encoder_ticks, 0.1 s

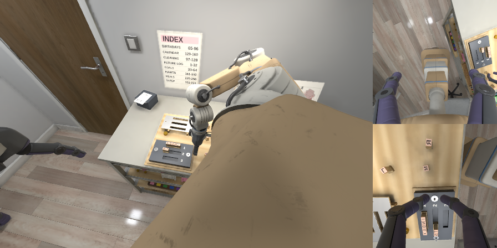R joints 34 76 -67 135 -74 -30 36, 174 -381 117, 0 1 -100, -27 96 1, 19, tips 0 -18 146, 0 18 147. L joints 131 -12 -108 80 -70 44 -87, 347 -2 408, 0 0 -100, 0 -100 0, 126, tips 0 75 146, 0 -74 147. Torso joints 653. Base. Head -60 50. Camera 53 -70 698, 32 -56 -77, -87 -50 0
2437,2916,1286,3586,1208,1704,2458,19,0,-18,146,0,18,147,3543,1911,815,2953,1252,2554,1057,126,0,75,146,0,-74,147,653,0,0,2048,1365,2616

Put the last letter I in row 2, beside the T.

2431,2927,1286,3587,1220,1705,2456,20,0,-17,146,0,17,146,3543,1911,817,2954,1252,2553,1059,126,0,75,146,0,-74,147,653,0,0,2048,1367,2616
